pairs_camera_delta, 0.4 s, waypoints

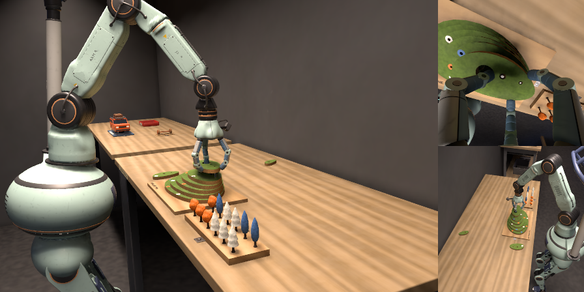R -30 62 1267, 3 98 18, 27 17 -95, 64, tips 0 -39 146, 35 20 146, -35 20 146. Base. Camera 397, -4 -98 -19

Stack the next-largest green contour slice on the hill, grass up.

position x=+0 y=+7 z=+1 rotation rx=+0.0 ry=+0.0 rz=-0.1 grip=-15 thumb thumb_x=+0 thumb_y=+7 thumb_z=-2 index index_x=-11 index_y=-6 index_z=-3 middle middle_x=+10 middle_y=-6 middle_z=-2 | base forward=+0 left=+0 turn_left=+0.0
